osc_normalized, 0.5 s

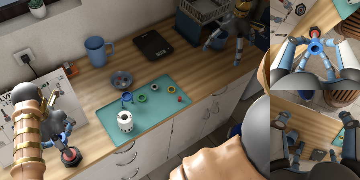R 424 -421 217, 0 0 -100, 64 77 0, 195, tips 0 -110 179, 109 0 179, 0 109 179, -109 0 179. L 637 408 212, 0 -1 -100, -20 -98 1, 50, tips 0 36 178, 35 1 178, 0 -33 178, -35 1 178. Camera 131 458 1050, 43 -39 -81, -72 -69 -5

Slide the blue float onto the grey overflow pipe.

[0.000, 0.000, 0.000, 0.000, 0.000, 0.000, -1.00, 0.000, 0.000, 0.000, 0.000, 0.000, 0.000, 0.000, 0.000, 0.000, 0.000, 0.000, 0.000, 0.003, 0.001, -0.410, 0.000, 0.000, 0.000, 0.64, 0.000, 0.000, 0.000, 0.000, 0.000, 0.000, 0.004, 0.001, 0.006, 0.000, -0.002, 0.006]
